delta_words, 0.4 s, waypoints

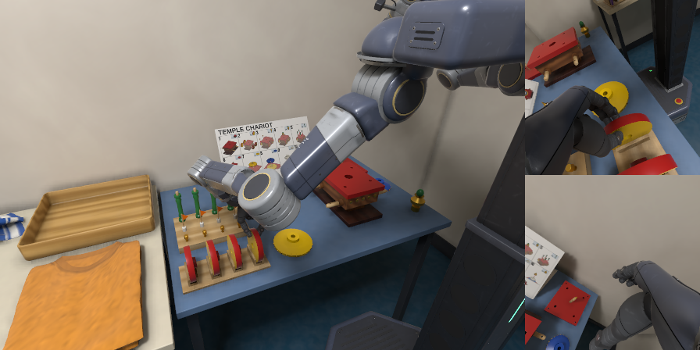R 400 149 1093, 0 100 0, -35 0 94, 96, tips 15 -12 123, 21 106 124, 4 106 125, -13 107 122, -28 104 102. L -36 565 649, 9 97 -24, -93 0 -36, 11, tips 16 -35 124, 23 -60 125, 6 -60 125, -10 -40 63, -21 -40 56. Base. Camera 625, -1 49 87, 100 2 0

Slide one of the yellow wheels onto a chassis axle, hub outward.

R right 0 tipaway 0 L up 34 away 1 close 11t502480492i499511496m500509496r500500496l500500497 B500500500
